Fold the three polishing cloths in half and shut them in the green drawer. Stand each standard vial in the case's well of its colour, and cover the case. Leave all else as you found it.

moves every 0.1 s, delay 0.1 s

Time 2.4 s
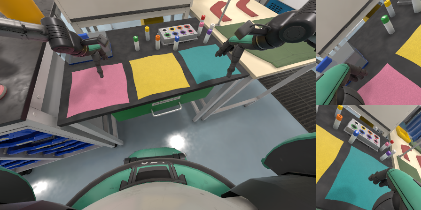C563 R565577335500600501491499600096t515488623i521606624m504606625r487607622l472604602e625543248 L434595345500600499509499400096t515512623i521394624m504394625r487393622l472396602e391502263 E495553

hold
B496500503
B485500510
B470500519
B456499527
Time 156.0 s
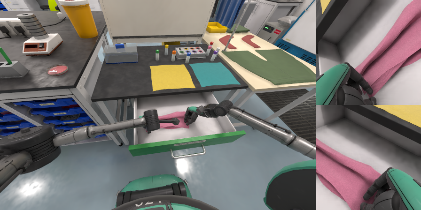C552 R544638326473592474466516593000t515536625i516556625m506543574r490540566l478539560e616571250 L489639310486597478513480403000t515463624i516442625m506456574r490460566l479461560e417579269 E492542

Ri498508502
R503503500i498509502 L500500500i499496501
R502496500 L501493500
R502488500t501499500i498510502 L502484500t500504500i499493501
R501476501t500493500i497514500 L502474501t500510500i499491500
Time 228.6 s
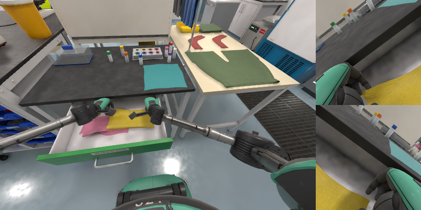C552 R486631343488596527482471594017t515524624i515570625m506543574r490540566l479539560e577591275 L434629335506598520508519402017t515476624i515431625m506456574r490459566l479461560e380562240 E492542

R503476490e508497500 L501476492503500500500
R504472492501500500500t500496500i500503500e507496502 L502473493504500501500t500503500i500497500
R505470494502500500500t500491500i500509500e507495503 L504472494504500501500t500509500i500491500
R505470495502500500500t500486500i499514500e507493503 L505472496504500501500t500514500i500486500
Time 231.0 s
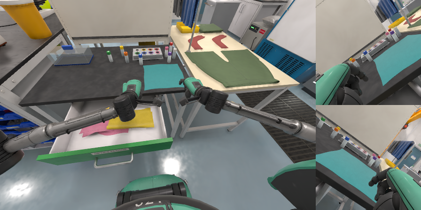C552 R535599350484588545483453587052t515501624i515593625m506543574r490540566l479539560e617561259 L480600343502588547506547412052t515499624i515408626m506456574r490459566l479461560e402573263 E492542

R521509515 L518510515
R518508514 L515509514
R514507511 L511508511
R510505508 L507506508
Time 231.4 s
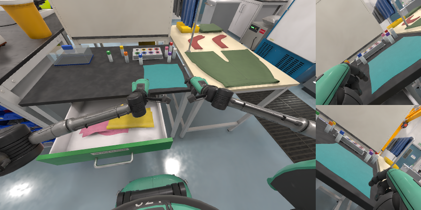C552 R542603356484588545483453587052t515501624i515593625m506543574r490540566l479539560e619559258 L487604349502588547506547412052t515499624i515408626m506456574r490459566l479461560e409574268 E492542

R505503504 L504503504
hold
hold
hold
hold
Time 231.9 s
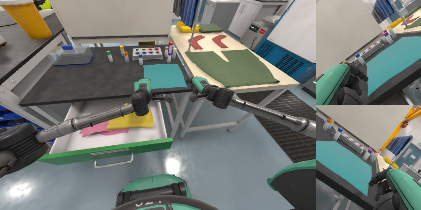C552 R544604357484588545483453587052t515501624i515593625m506543574r490540566l479539560e619559258 L488605350502588547506547412052t515499624i515408626m506456574r490459566l479461560e411575268 E492542

hold
R499500500
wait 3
R500501503 L499502503
R499503506 L499504506
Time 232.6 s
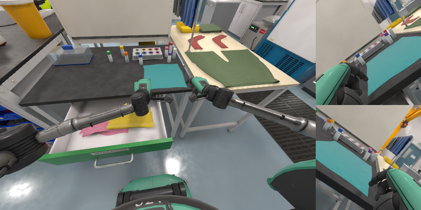C552 R544604357484588545483453587052t515501624i515593625m506543574r490540566l479539560e618559258 L488605350502588547506547412052t515499624i515408626m506456574r490459566l479461560e411575268 E492542

R499506509500500499500 L499507509
R499509511 L498508510
R499510510 L498510510500500499500
R499510509e494506506 L498510509
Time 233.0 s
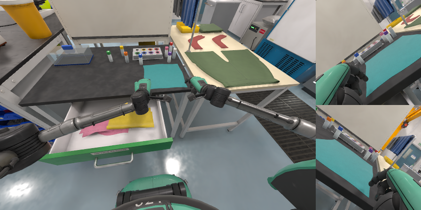C552 R543607361485588545483453587052t515501624i515593625m506543574r490540566l479539560e616563261 L487608354502588547507547412052t515499624i515408626m506456574r490459566l479461560e412576268 E492542

R500509507 L499509507
R499507505 L500507505
R499505502 L500505502
hold
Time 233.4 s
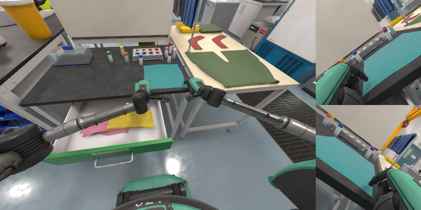C552 R543611364485588545483453587052t515501624i515593625m506543574r490540566l479539560e614565262 L487612357503588547507547412052t515499624i515408625m506456574r490459566l479461560e413576268 E492542

hold
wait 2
R500501500 L500500500
R500502500 L500501500
R500502500 L500502500
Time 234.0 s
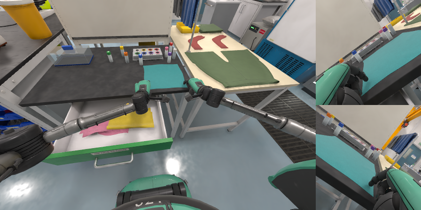C552 R543611364485588545483453587052t515501624i515593625m506543574r490540566l479539560e614565262 L487612357503588547507547412052t515499624i515408626m506456574r490459566l479461560e413577268 E492542

R500502500 L501502499
R500502500 L501502499
R500502499 L500503500
R500503499 L500503500
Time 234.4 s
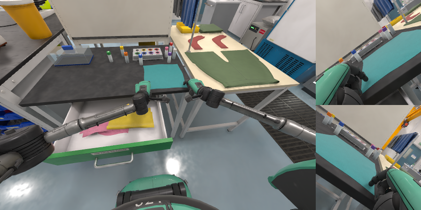C552 R543612364485588545483453587052t515501624i515593625m506543574r490540566l479539560e614566262 L487613357503588547507547412052t515499624i515408626m506456574r490459566l479461560e413577268 E492542

Ri500499500 L500503500
Ri500498500 L500502500
L500502500
R500502500i500497500 L500503500
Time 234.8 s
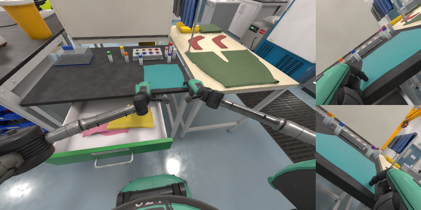C552 R543613364485588545483453586052t515501624i515594625m506543574r490540566l479539560e614566262 L487614357503588548507547412052t515499624i515408625m506456574r490459566l479461560e413577268 E492542

Ri500497501 L500503500
R500502500 L500503500499500500500
R500503501i500496501 Li500501500
R500503501 Li500502500
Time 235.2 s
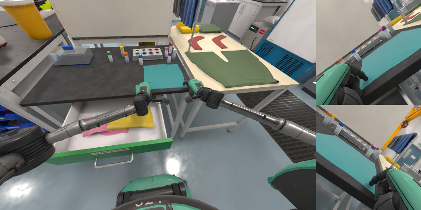C552 R543613365485588546483452586052t515501624i515593626m506543574r490540566l479539560e614566262 L487614357503588548507547412053t515499624i514406625m506456574r490459566l479461560e413578268 E492542

Ri501495501
hold
Li500503501
hold
R500503499i501495500 Li500504501
R500503498 L499503499
R500502497 L500503497i501504500
R500502496i501493501 L500502496
R500502494 L500501494i501506501
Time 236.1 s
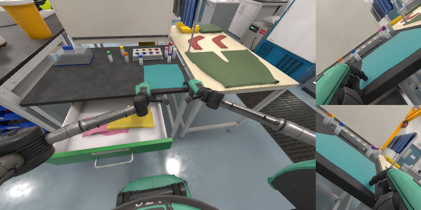C552 R543613363485588545483452586053t515501624i515594625m506543574r490540566l479539560e614566261 L487615356503588548507547412054t515499624i515404625m506456574r490459566l479461560e413578268 E492542

R501502494 L501501493i500507501
R501502494i500492501 L501502493i500508501
R501502494i500491501 L501502493
R501502493 L501502493i500509501
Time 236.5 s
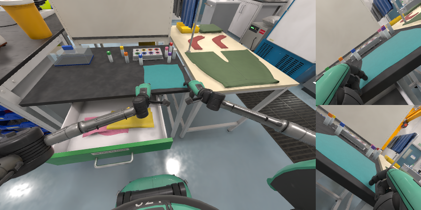C552 R543613362485588546483452586053t515501624i515595625m506543574r490540566l479539560e615565260 L487615353503588548507547412053t515499624i515405625m506456574r490459566l479461560e413579267 E492542

R502502493i500490501 L501502493
R502502493 L501502493i500510501
R501502493i500490501 L501502492i501510501
R501503493i500490501 L501502492i501510501
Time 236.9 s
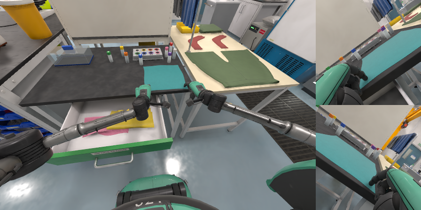C552 R543613359485588546483452586052t515501624i515594625m506543574r490540566l479539560e616564259 L488615351503588548507547412053t515499624i515406625m506456574r490459566l479461560e412579266 E492542

R501503493 L501502492
R502502493 L501502493i500511501
R502502494 L501502493
R501503494i500489501 L502502493
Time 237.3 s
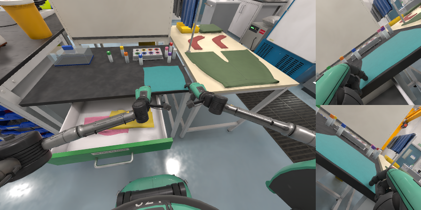C552 R544613357485588546483452586052t515501624i515593625m506543574r490540566l479539560e617563258 L488614348503588548507547412053t515499624i515406625m506456574r490459566l479461560e411580265 E492542

R501503494 L501502494i500511501
R501502495i501489501 L501502495
R501502496 L500502496i501511501
hold
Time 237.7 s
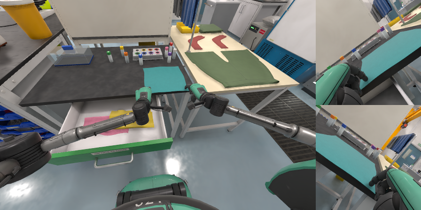C552 R544612355485588546483452586052t515501624i515592625m506543574r490540566l479539560e618563257 L488614347503588548507547412052t515499624i515407625m506456574r490459566l479461560e411580264 E492542

L500503498i501511501
hold
hold
R500502501500500500500t500502500i500495500 L500502500500500501500t500496501i500506501
R499502503501501500500t500507501i500493501m501500499r500500499l500500499 L500501501501500501500t500492501i500509501m500500498r500500499l500500499
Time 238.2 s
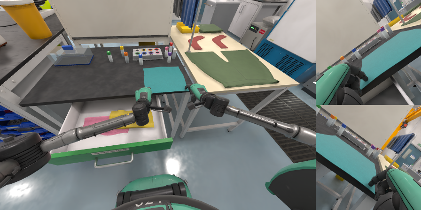C552 R544612356485587546483452586050t515502624i515591625m506543574r490540566l479539560e618563257 L488614347502587549506548413050t515497625i515408626m506456574r490459566l479461560e411580264 E492542

R499501504503501500500t500501500i500499500m500501500r499500500l500499500 L500499502503500501500t500487501i500512501m500500497r500500497l501500497
R500500504503500500500t500505500i500495500r500500499l500500499 L500499502503500501500t500491500m500500497
R500501504503500501500t500499500i500500499m500500501r500500501l500500501 L500500502503500501500t501491500i501512500m500500497r500500497
R500501503504500501500t500501500i500499500l500501500 L500501502504500500500t500503499i500495499m500500503r500500503l500500502
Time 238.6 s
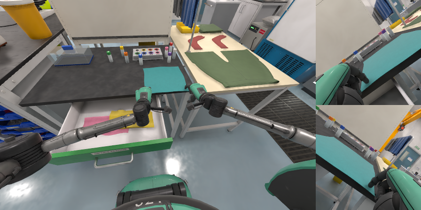C552 R543612357484585551484447583045t515506625i515588625m506544574r490540566l479539560e617565256 L488613348501585553506553415034t515486625i515416626m506456570r490460562l479461557e411580264 E492542

R500501502504500500500t500506500i500494500m500500499r500500499l500500499 L500501502504500500500t500501499i500500499m500500503r500500503
R500500502504500500500t500503499i500495500m500501500r500501500l501500500 L500501501504500500500t500504499i500499499m500500504r500500503
R499500502504500501500t500503500m500500501r500501500 L500500502504500501500t500501500i500504500l500500501
R499501502505500501500i500497500m500500501r500500501l500500501 L500500502504500501500t500496500
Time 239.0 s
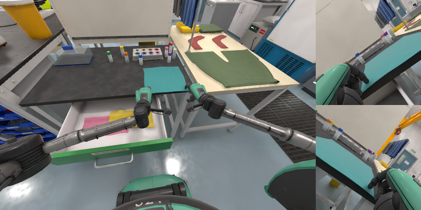C552 R543612358484582556484442580040t515509624i515584625m506544575r490541566l479539560e616567255 L488614349500582558505558418038t515489624i515416625m506456575r490460566l479461559e412581263 E492542

R499500502505500501500t500506500i500492500m500500499r500500499l500500499 L500499502505500500500t500490500i500507500m500500498r500500499l500500499
R500500502504500500500t500503500i500496500m500500499r500499500l499500500 L500500502505500500500t500497500i500504500m500500499r500500501l501500500
R500500502504500500500t500503500l501500500 L499501502504500501500t500498500i500504500r499500500l501500500
R500500502504500501500t500501500i500496500 L500500502504500501500t500494499i500508499m500500498r500500498l500499498
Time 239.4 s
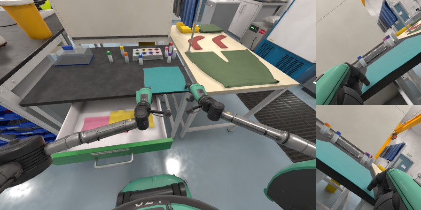C552 R543612359483578561485437576034t515513625i515580625m506544574r490540566l479539559e615570254 L488614350500578563505563422030t515483624i515421626m506456573r490460566l479461559e412582263 E492542

R500500502504500501500t501506499i501492499m500500499r500501498l501500499 L500500501504500501500t500499500i500502500m500500501r499500500l499500500
R500500501504500500500t500503500i500497500m500500501r500501500l499500500 L500500501504500500500t500495499i500507499m500500499r500500499l500500499
R499500501505500500500t500501500i500499500m500500501l499500500 L500500501504500500500t500502500i500500501m500500502r500500502l500500501
R499500501505500501500t500504500i500495500m500499500r499500500 L500500502505500501500t500500501i500502500l501500501
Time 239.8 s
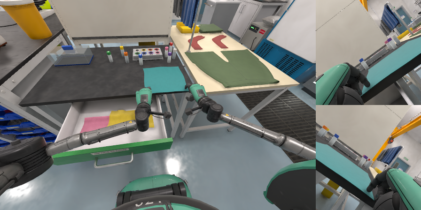C552 R543612360483574566485432572029t515516624i515576625m506544574r490541566l478539559e614572253 L488613351499574567505567426024t515480624i515425626m506457573r490460565l478461559e413583263 E492542

R500500502504500501500t500501500i500499500m500500501r500500501l501500500 L500500502505500501500t500498500i500503500m500500501r500500501
R500500502504500500500t500502500i500499500m501500500 L500499502504500500500t500499501i500503500
R500500502504500500500t500506499i500494499m500500499r500500499l501500499 L500499502504500500500t500497500i500503500
R499499502504500501500t500504500i500496500m499500500r500499500l500500501 L500500501504500501500t500493499i501508499m500500498r500500498l500500498
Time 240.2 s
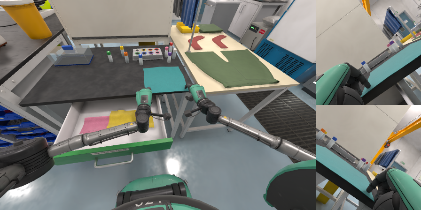C552 R543612361482570569485429569025t515519624i515574625m507543574r490540566l479539559e613575251 L488613352499570571504571430022t515479625i515427626m506457574r490460566l479461559e413584262 E492542

R500499502504500501500t500504500m499500500 L500500501504500501500t500498500i500502500m500500501r501500500l500500501
R499499501504500501500i500498500r500500501l500500501 L500499501504500500500t500495499i500506499m500500499r500500499l500500499e500499502
R499499501504500500500t500507499i500493499m501500498r500501498l500500498 L500499501503500500500t500500501i500501500m500500501r500500501l500500501
R500499501t500503500i500497500m500500501r500501500l500500499 L499499502502500500500t500497500i500503500
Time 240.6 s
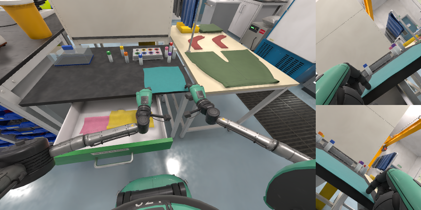C552 R542611362482566573486424564015t515525624i515568625m506543573r490540565l479539559e611578250 L488613352498566575503575434015t515474624i515432625m506457573r490460566l478461559e414584263 E492542

R500499501501500500500t500503500i500498500m500500501 L499499501501500500500t500493498i501508498m500500498r500500498l500500499
Rt500499501i500501501r500500501 Lt500501500i499500500m500500501r500500501l501500500
Rt500502500i500497500m500501500 Lr500500501
Rt500499500i499500500 Li499497501
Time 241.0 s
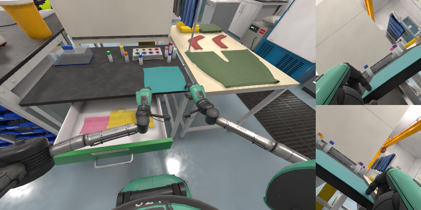C552 R542611362482565574486424564014t515527624i515568625m506543574r490541566l478539559e611578250 L488613352498565576504576435014t515474624i515432625m506457574r490460566l479461559e413584263 E492542

L500500500
hold
Rt500501500i500498500 Lt500498500i500502500
R500498500501500501500t500504499i501496499 L500499501501500500500t500494499i501505499m500500499r500500499
R500497501t500501500i500499500 L500498501502500500500t500497500i500503500m500499500r500500499
R500497500 L500497501t500498500i500503500
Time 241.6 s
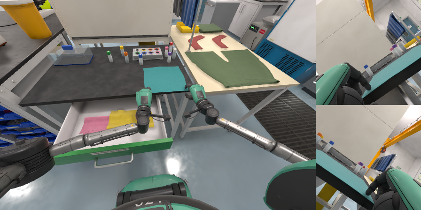C552 R542611362481565574487424563012t515528624i516566625m506544574r490541566l478539559e611578250 L488612353498564576504576436010t515471624i515434625m506457574r490460566l479461559e414584263 E492542

R500497500501500500500t500504499i500496499m500500499r500500499l501500499 L500497500t500495499i500506499m500500499r500500498l500500499
R500498499t500503500i500497500m500500501r500499500l501500501 L500498499t500498500i500503500m500500501r500500501l500500501
R500499499 L500498498t500497499i500504499m499500500r499500500l499500500
R500498499t500501501i500499501m500500501r500500501l500500501e503495502 Lt500501501i500500501m500500501r500500501l500500501
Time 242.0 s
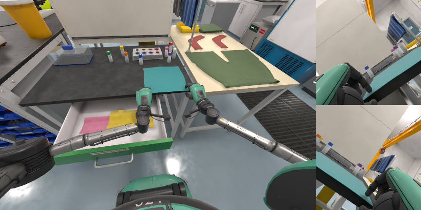C552 R542610362481564575487423562009t515530624i515564625m506544574r490540566l479539560e611578250 L488611352498564577503577436006t515468624i515438625m506456574r490460566l479461560e413584262 E492542

R500498499t500502501i500497501e503495502 L500498499t499498501i500503501
R501498499t500503500i500496500 L500498499
R501499498t499504500i500495500 L500498499t500495500i501505500
R500498498t500505500i501494500 L500498499t501496499i501505499
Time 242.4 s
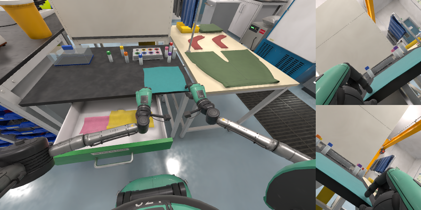C552 R543609361481564575487423562006t515532624i515561626m506544574r490540566l479539560e612577250 L488611352498564577503577436003t515467625i516441626m507457574r490460566l479461560e413583262 E492542

Rt500504500i501495500 L500498498t501492498i502509497m500500498r500500498l500500498
R500499499t500504500i501494500 Lt500496500i500506500m499500500r499500500l501500500
R500499499t500504500i501494500 Lr500500501
R500499498t500504500i501494499 L501500499t499497501i500505500m500500501r500500501l500500501
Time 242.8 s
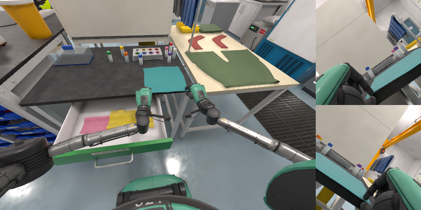C552 R543609361481564575487423562000t515537624i516556626m506544574r490540566l479539560e612576250 L488610352498564577504577436000t515462624i516445626m506457574r490460565l479461559e413583262 E492542

Rt500505500i501492498 L500500499t500495500i501507498
Rt500506500i501494499 Lt500493500i501503499
R500500500t500507499i500497499 L500500500t500492499
Rt500508499 Lt500492499
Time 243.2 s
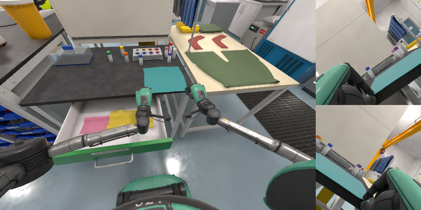C552 R543609361481564575487423562000t515539626i517555626m506544574r490540566l479539560e613576250 L488610351498564577504577436000t515460626i517446626m506457574r490460566l479461560e413584262 E492542

Rt500507499i500495499 Lt500492497i501509497m500500499
Rt501510497i502489497m500500499r500500499l500500499 Lt501486495i502516494m500500497r500500497l501500497
Rt502515494i503483494m500500497r500500497l500500497 Lt501482493i503521492
Rt502517493i504479492l501500497 Lt502481493m500500497r500500497
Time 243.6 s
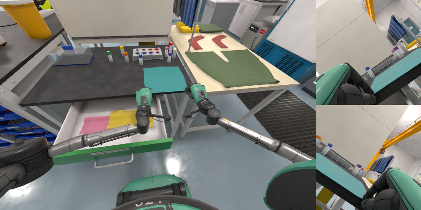C552 R543608361481564575487423562000t515542625i517555627m506544573r490540565l479539559e613576250 L488610351498564577504577436000t515459626i516446626m506456572r490460564l479461558e413584262 E492542

Rm500500497r500500497 Lm500500497r500500497l501500497
Rm500500497r500500497l501501497 Lm500500497r500500497
Rm500500497r500500497 Lm500500497r500500497
Rm500500497r500500497 Lm500500497r500500497l500500498
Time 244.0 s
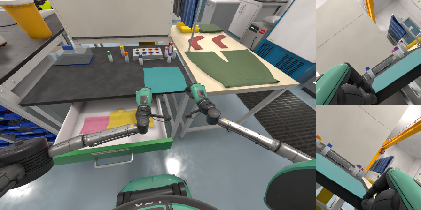C552 R543608361481564575487423562000t515542625i516555626m506544569r490540561l479540555e613576250 L488610351498564577504577436000t517460626i520447626m506456568r490460561l479461555e413584262 E492542

Rm500500497r500500497l500500498 Lm500500497l500500498
Rm500500497l500500498 Lm500500497r500499497
Rm500500497r500501497l500500498 Lm500500497l500499498
Rm500500497l500501498 Lm500499498
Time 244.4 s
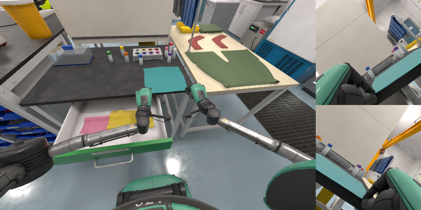C552 R543608361481564575487423562000t515542625i516554626m506544566r491540559l479540553e613576250 L488610351498564577504577436000t517460626i520447626m506456565r491460558l479461553e413584262 E492542

Lm500499498r499499499
Rm500501498r499501499 Lm500499499l500499499
Rl500501499 Lr499498499
Rr499501499
Rr500502499 Ll500499500
hold
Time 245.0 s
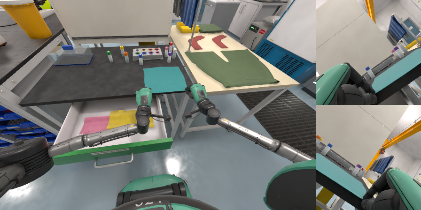C552 R543608361481564575487423562000t515542625i516554626m506545563r490543556l478542551e613576250 L488610351498564577504577436000t517460626i520447626m506455563r490458556l478458551e413584262 E492542

L500500500r500499500
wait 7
R501497499499500500500 L500496499499500500500
R501493498498500500500 L501492498498500500500
R500487498497500499500 L501487498497500500500
R500482498496500499500 L501483498496500500500
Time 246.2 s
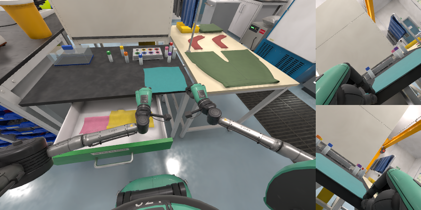C552 R543606360481566573486425564000t515542625i516554626m506545563r490543556l478542551e614573250 L488607351498566575503575434000t517460626i520447626m506455563r490457556l478458551e412583262 E492542

R500480497495500499500 L500480497495500499500e495491505
R500478498494500499500 L500479498495500499500
R499478498494500499500 L500478499495500500500
R499477498494500499500 L500478499494500500500
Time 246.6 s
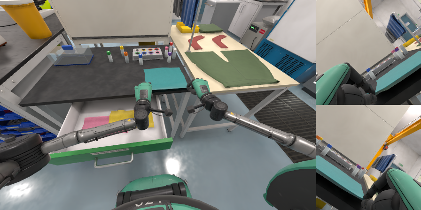C552 R543599359482571568485430569000t515542625i516554626m506545563r490543556l478542551e618565253 L488600350499570571504571430000t517460626i520447626m506455563r490457556l478458551e411580264 E492542

R500477499495500500500 L500477499495500499500
R500478499495500500500 L501477499495500499500
R500480499495500499500 L500479499495500499500e499490508
R499481500495500499500 L500481500495500499500
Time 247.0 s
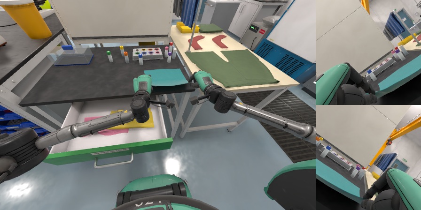C552 R543590358483576563485435575000t515542625i516554626m506545563r490543556l478542551e620558255 L488591349500576565505565424000t517460626i520447626m506455563r490457556l478458551e410576267 E492542

R499485500496500499500 L500486500496500500500
R500490500497500500500 L500489500
R500495500 L500494500499500500500
hold
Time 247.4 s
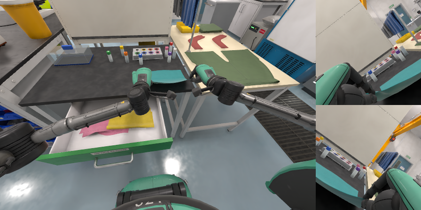C552 R543585358483579559484439578000t515542625i516554626m506545563r490543556l478542551e621555256 L488586349500579562505562421000t517460626i520447626m506455563r490457556l478458551e410574269 E492542

hold
hold
hold
R500495500499500500500 L500496500499500500500
R500490500498500500500 L500491500497500499500
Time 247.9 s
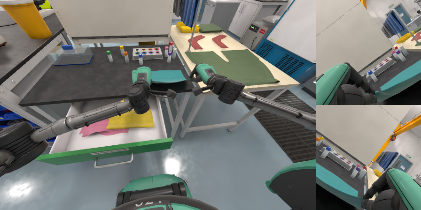C552 R542583358483580558485440578000t515542625i516554626m506545563r490543556l478542551e621555256 L488585349500580561505561421000t517460626i520447626m506455563r490457556l478458551e410574269 E492542

R500484499497500499500 L500484499496500499500
R500480499495500499500 L499480499495500499500
R499476499494500499500 L498477499494500499500e501487508
R498474498493500499500 L498475499493500499500e501486509
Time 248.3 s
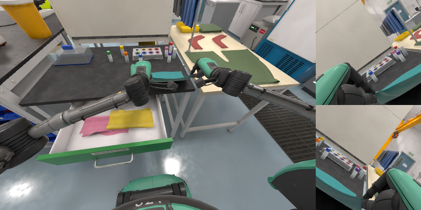C552 R542576357484583553484445582000t515542625i516554626m506545563r490543556l478542551e621552258 L488578349501583555506555417000t517460626i520447626m506455563r490457556l478458551e410570271 E492542

R498473497493500499500 L498474498493500499500e502486509
R497474497493500499500 L497474497493500499500
R497474497494500499500 L496474496493500499500
R496474496494499499500 L496474496493500499500
